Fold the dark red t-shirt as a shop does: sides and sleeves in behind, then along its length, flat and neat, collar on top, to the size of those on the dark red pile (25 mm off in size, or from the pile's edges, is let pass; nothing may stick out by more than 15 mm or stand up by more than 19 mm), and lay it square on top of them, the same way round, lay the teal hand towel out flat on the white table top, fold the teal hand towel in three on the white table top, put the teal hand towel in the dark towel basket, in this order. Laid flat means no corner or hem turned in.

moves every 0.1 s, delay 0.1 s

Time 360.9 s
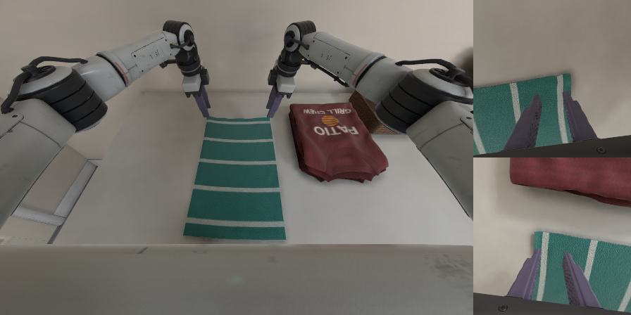C556 R530605378490599510499510401037e570538304 L467605379511599510501490599037e429538303 E500556

R498511509500513506500 L502511510500487495500
R498511508500513506500 L502510510500487494500
R499511508500513505500 L502510509500487494500
R498510508500513505500 L502510509500487495500
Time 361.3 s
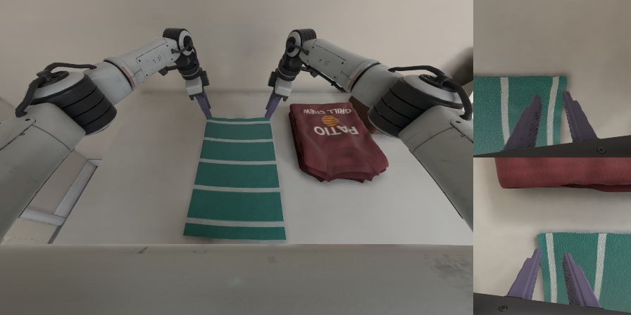C556 R530610382484598513480509402037e569541304 L467610383516598512482491598037e432540303 E500556

R498510507501513505500 L502510508500487495500
R498509506501513505497 L502509507500487495497
R499509506500513505497 L502509507501486495500
R499509505500513506500 L502509506500486495497
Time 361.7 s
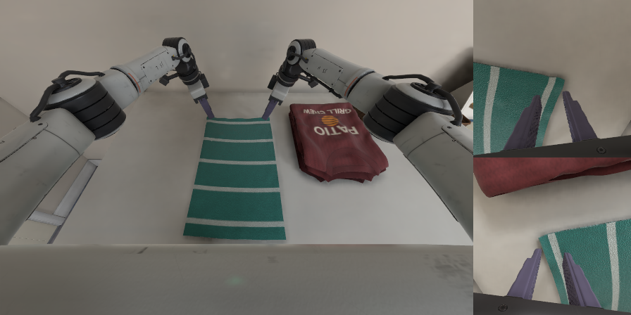C556 R529614385480596517460507409037e568544303 L468614386521597516462493592037e434543303 E500556

R499509504500513506500 L501509505500487494500
R500508504500513505500 L501509504500487494500
R498508503500513505500 L500509503500487495500
R499509502500512505500 L501508502500488495500
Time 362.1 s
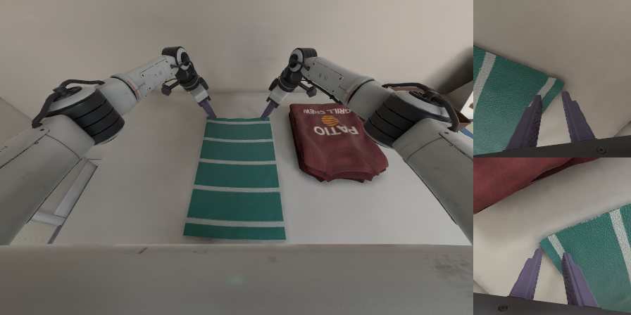C556 R528618387475595521442503419034e570547302 L469618388525595521443498582034e432546303 E500556

R501509501501508503500 L500509501500493497500
R500509500 L500509500
R500508500500500500500 L501507500
R500507500 L500507500
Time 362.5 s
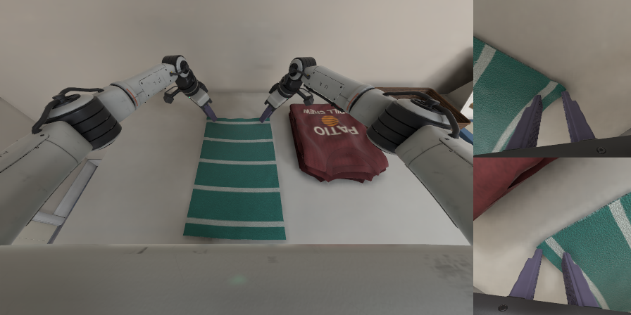C556 R528622387474593525432500426034e573550301 L469622389527593523434500575034e429549302 E500556

R499505500 L500505500
R500503500 L500504500
R500503500
L500503500
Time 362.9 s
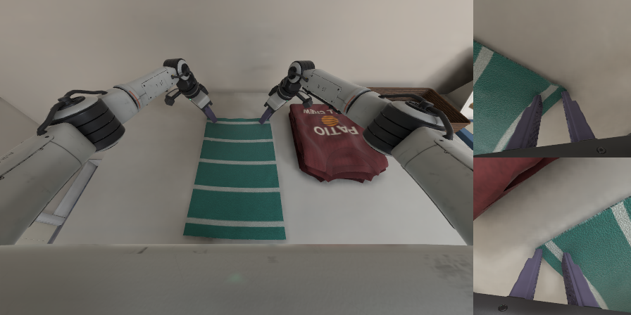C556 R528624387474593524432500426034e572551301 L469624389527593524434500575034e431550302 E500556

R500503500 L500504500
hold
hold
R500503500500500500496 L500503500500500500496
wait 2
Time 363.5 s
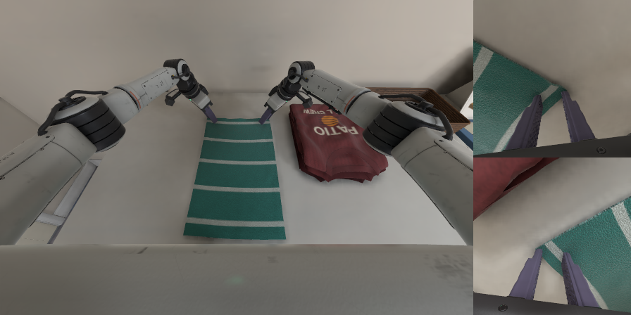C556 R528624387474593525432500426034e572551301 L469624389527593524434500575034e430550302 E500556

hold
hold
hold
R500503500499500500496 L500503500500500500496
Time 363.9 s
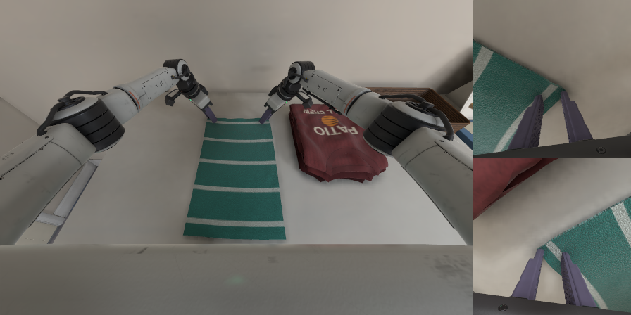C556 R528624387473593525432500426030e572551301 L469624389527593524434500575030e430550302 E500556

hold
R499502499500500500495 L500503499500500500495
L501503498
R499503499500500500496 L501503498499500501496
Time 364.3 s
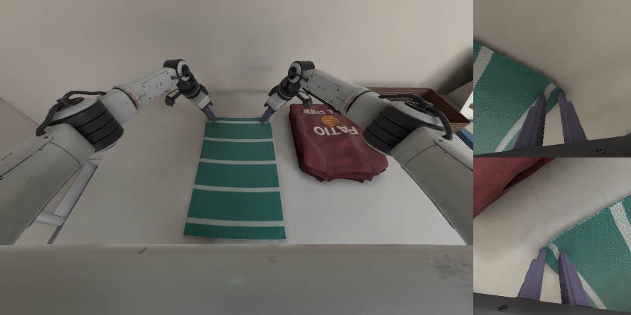C556 R528624387473593524432500426021e572551301 L469624389527593524434500575021e429550302 E500556

R499502498 L501503498
R499502498500500499496 L501503498500500500496
L501503498500500500500
R499502498499500500496 L500503498499500500496
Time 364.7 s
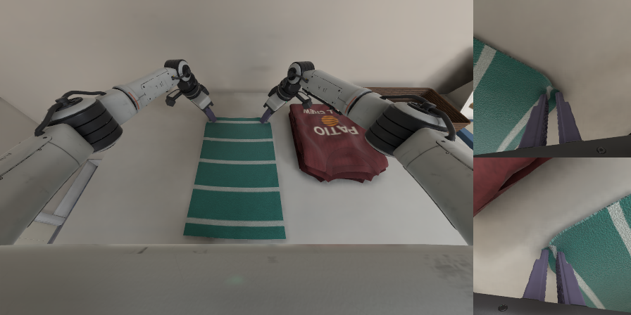C556 R527624387474593525432501426014e573551301 L470624388527593524434500575014e428550302 E500556

R498502498 L501502497
R498502498500500500497 L501502498500500500497
R498502498 L501502498
R499502498 L501502498
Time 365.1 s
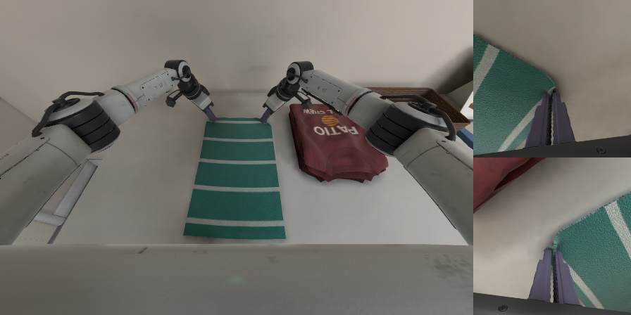C556 R527624386474593525432500426005e574551301 L471624388527593524434500575004e427550301 E500556

R499502498 L501503498
R499502498 L501502498
R499502498
L500502499499500501495
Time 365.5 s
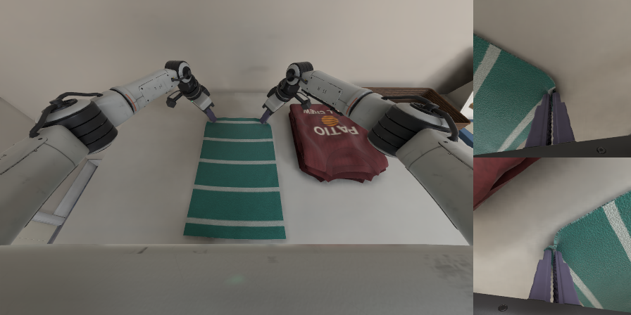C556 R526624385474593525432501426005e574551301 L471624387527593525433500575004e426550301 E500556

L500502499
hold
hold
hold
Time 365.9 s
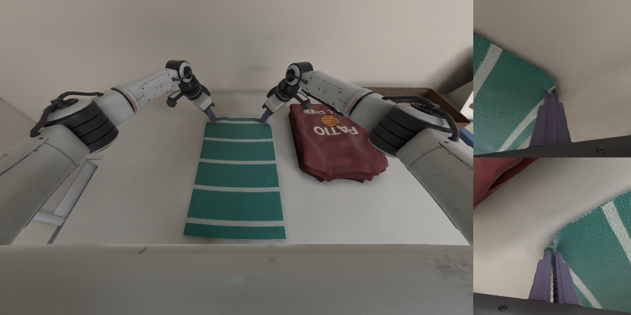C556 R526624385474593525432501426005e575551301 L471624387527593524433500575000e427550301 E500556

hold
L500501499500500500512
L500500499500500500524
L499497500
L498492502499500500535
L498488503
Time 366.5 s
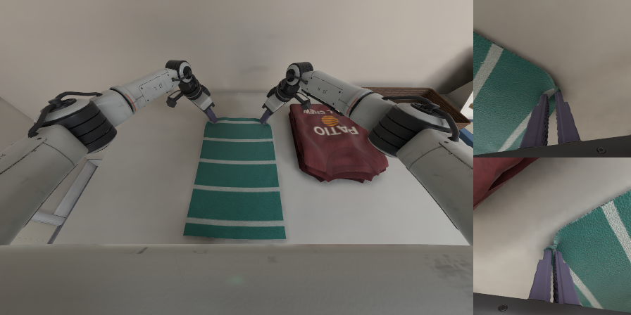C556 R526624385474593525432501426005e575551301 L471623387527593524433500575023e426550301 E500556

L498486503500500500504
L498486502
L499488502
L499494501
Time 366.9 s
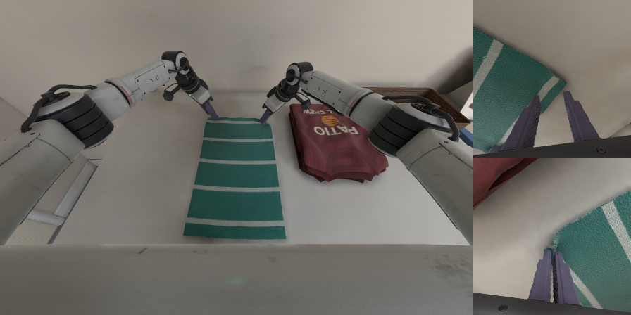C556 R526624385474593525432501426005e575551301 L470617388527593524433500575040e426547302 E500556

hold
hold
hold
L501506499500500500503
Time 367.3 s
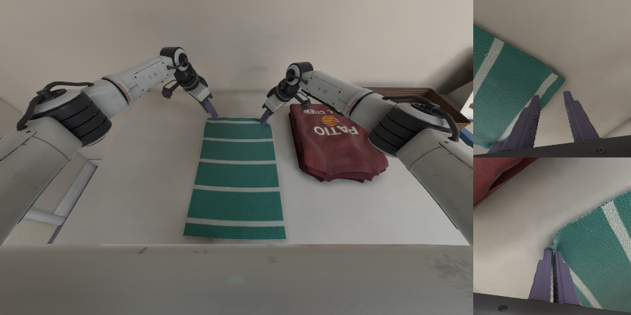C556 R526624385474593525432501426005e575551301 L470616388527593524433500575040e426546302 E500556

L502512498500500500506
L503513498
L503511498500500500504
L502509499
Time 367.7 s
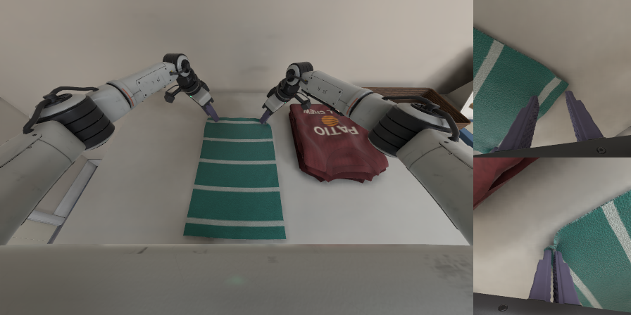C556 R526624385474593525432501426005e575551301 L471620387527593524433500575049e426548302 E500556

L501508499
L500507499
L500505500
L500504501
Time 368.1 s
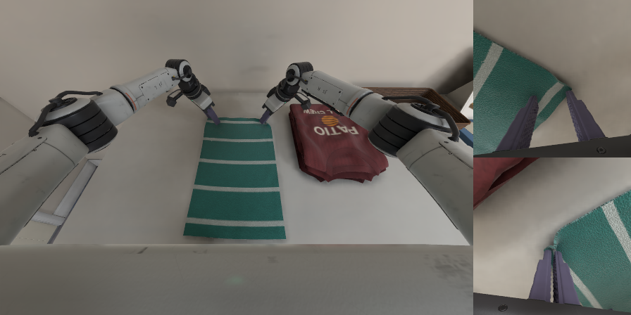C556 R526624385474593525432501426005e575551301 L471624387527593524433500575048e427550301 E500556

L501503500
L501503500
hold
L500503500
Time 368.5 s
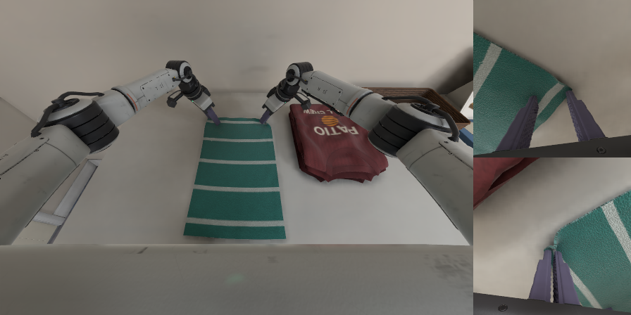C556 R526624385474593525432501426005e575551301 L471624387527593524433500575048e427550301 E500556

L500503500500500500495
hold
hold
hold
hold
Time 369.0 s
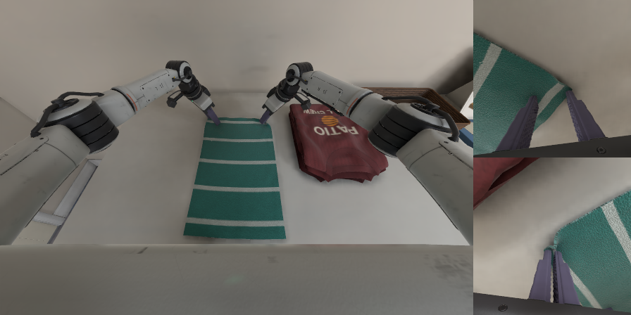C556 R526624385474593525432501426005e575551301 L471624387527593524433500575046e427550301 E500556

hold
L500503500500500500496
hold
L500503500500500500496
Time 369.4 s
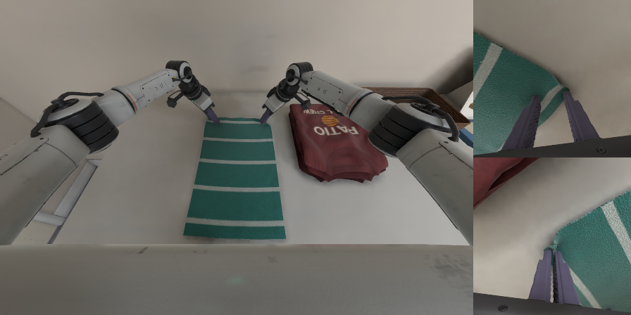C556 R526624385474593525432501426005e575551301 L471624387527593524433500575040e427550301 E500556

L500503499
L500503499499500500495
L500503499
L501503499500500500496
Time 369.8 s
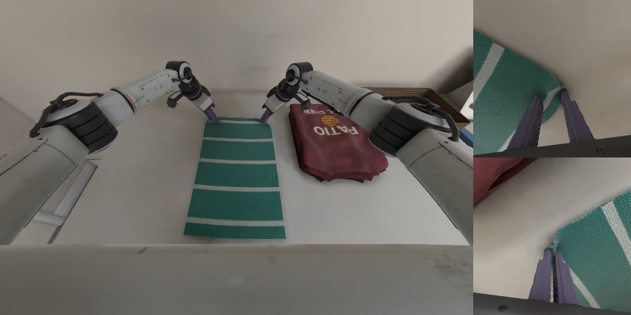C556 R526624385474593525432501426005e575551301 L472624387527593524433500575032e427550301 E500556

hold
L500503499500500500496
L501503498
L500503498499500501495
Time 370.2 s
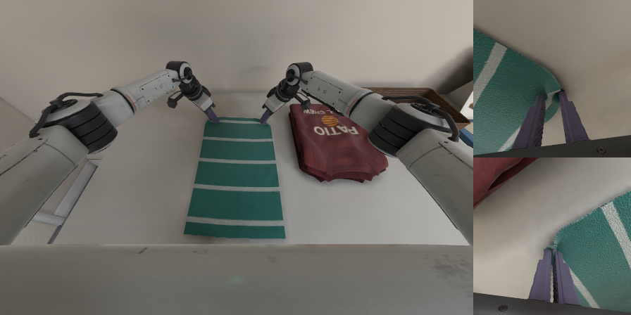C556 R526624385474593525432501426005e575551301 L472624387527593524433500575024e426550301 E500556

hold
L500503499500500500495
L500502498
L500502498499500500495
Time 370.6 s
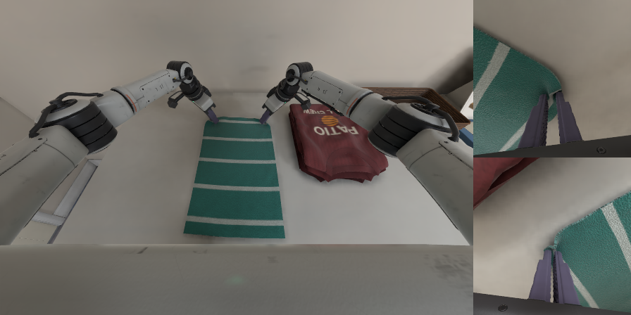C556 R526624385474593525432500426005e574551301 L472624386527593524433500575015e426550301 E500556

hold
L500502499500500500497
L500502499
L500502499
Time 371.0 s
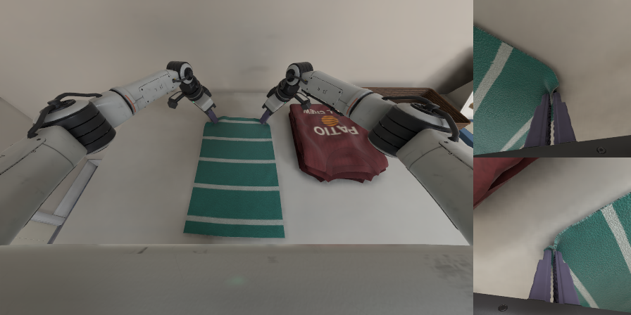C556 R526624385474593525432500426005e575551301 L473624386527593524433500575006e425550301 E500556

L501502499499500501500
hold
L500502499
hold
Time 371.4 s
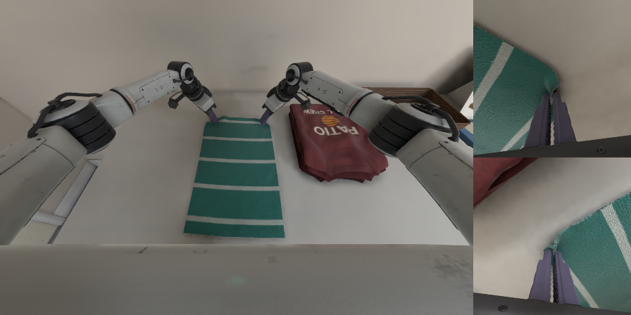C556 R526624385474593525432501426005e575551301 L473624385527593524433500575006e426550301 E500556

hold
R500496498499497500500 L500497497500503500500
R500490495499495500500 L500492495499505500500
R499486494500494500495 L500487494499506500500
